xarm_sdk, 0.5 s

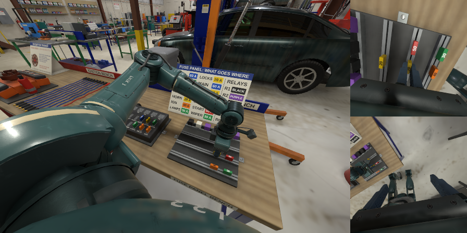R 393 -200 440, 0 0 -100, 0 -100 0, 110. L 424 126 45, 0 0 -100, -95 -32 0, 9. Base. Head 43 40. Camera 91 58 486, 56 52 -64, 68 -73 0
right.set_servo_cartesian([392.9, -200.4, 439.9, -180.0, 0.0, -0.1])
right.set_gripper_position(850)
left.set_servo_cartesian([423.9, 125.8, 45.1, 180.0, 0.1, -71.6])
left.set_gripper_position(66)
base.move(0.0, 0.0, 0.0)
head.move(43.0, 40.0)

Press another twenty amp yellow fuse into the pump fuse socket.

right.set_servo_cartesian([393.0, -200.3, 440.1, -180.0, 0.0, -0.1])
left.set_servo_cartesian([423.8, 125.8, 58.0, 180.0, 0.1, -71.4])
left.set_gripper_position(0)
base.move(-0.2, -0.1, 0.0)
head.move(42.9, 39.9)
